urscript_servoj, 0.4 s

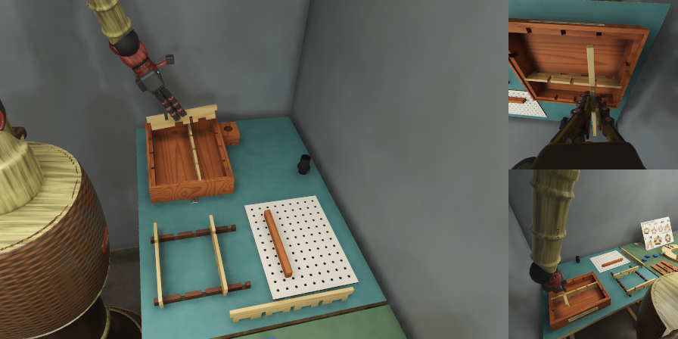R joints -66 23 36 97 112 -29 117, 374 468 1023, 49 0 -87, -18 98 -11, 8. Torso joints 410. Base. Camera 432 -581 1743, 15 72 -68, 99 -14 8
servoj([-1.1507, 0.3968, 0.6206, 1.7017, 1.9474, -0.4998, 2.0375])
rq_move(239)
set_torso([0.410])
set_base([0.000, 0.000, 0.0000])

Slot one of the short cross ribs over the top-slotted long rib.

servoj([-1.1612, 0.4636, 0.6584, 1.6309, 1.9387, -0.5241, 2.1441])
rq_move(255)
set_base([0.000, 0.000, 0.0004])
